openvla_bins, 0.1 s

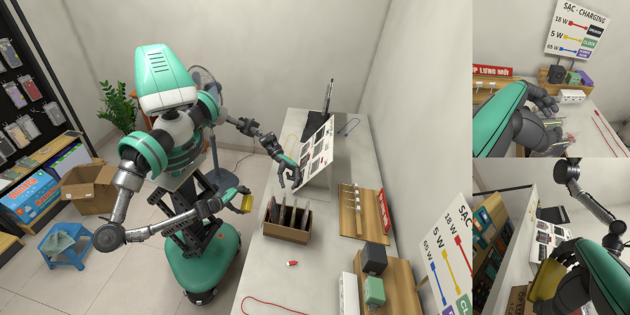R 33 203 1091, 79 43 43, 21 -85 47, 71, tips 15 3 124, 21 89 125, 4 90 125, -12 90 121, -27 85 109. L 209 113 977, -14 96 -25, -96 -8 25, 23, tips 15 -28 124, 24 -66 125, 6 -66 125, -10 -40 66, -22 -39 60. Base. Camera 1828, -5 -77 -63

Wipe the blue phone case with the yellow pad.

128 128 128 128 128 128 149 128 128 128 128 128 128 128 128 128 128 128 128 128 128 128 127 129 129 128 128 128 61 128 128 128 128 128 128 128 128 128 128 128 128 128 128 128 128 128 128
